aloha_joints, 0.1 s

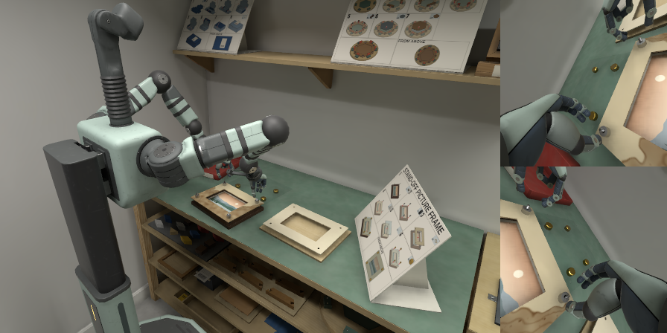R joints 109 35 46 113 32 28 -38, 507 -138 951, 0 0 -100, 96 27 1, 32, tips 12 17 105, 20 62 105, 5 62 106, -8 33 55. L joints 121 6 24 107 10 19 -24, 523 75 953, 1 1 -100, -92 40 0, 33, tips 13 -17 105, 20 -62 106, 5 -62 106, -8 -34 55. Torso joints 826. Base. Camera -343 -886 1617, 66 61 -43, 68 -74 -1
[2.106, 0.108, 0.412, 1.866, 0.181, 0.339, -0.412, 0.41, 0.013, -0.017, 0.105, 0.020, -0.062, 0.106, 0.005, -0.062, 0.106, -0.008, -0.034, 0.055, 1.909, 0.603, 0.798, 1.974, 0.556, 0.494, -0.663, 0.40, 0.012, 0.017, 0.105, 0.020, 0.062, 0.105, 0.005, 0.062, 0.106, -0.008, 0.033, 0.055, 0.826, 0.000, 0.000, 0.000]

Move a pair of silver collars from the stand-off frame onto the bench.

[2.036, 0.096, 0.395, 1.834, 0.151, 0.376, -0.437, 0.41, 0.013, -0.017, 0.105, 0.020, -0.062, 0.106, 0.005, -0.062, 0.106, -0.008, -0.034, 0.056, 1.846, 0.591, 0.773, 1.936, 0.490, 0.526, -0.706, 0.40, 0.012, 0.017, 0.105, 0.020, 0.062, 0.105, 0.005, 0.062, 0.105, -0.008, 0.033, 0.055, 0.826, 0.000, 0.000, 0.000]
